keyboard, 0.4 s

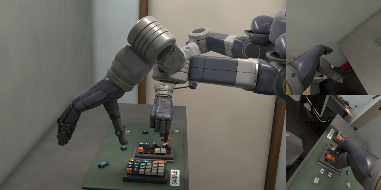R 90 539 1240, 0 100 0, -10 0 -100, 5, tips 15 32 124, 16 59 126, 7 44 72, -10 40 64, -21 39 58. L -92 320 724, 0 100 0, 99 0 -12, 96, tips 15 12 123, 21 -106 124, 4 -106 125, -13 -107 122, -28 -104 102. Base. Camera 607, 1 30 95, 100 -2 0

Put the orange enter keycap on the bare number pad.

R> d4 f3 w4 x3
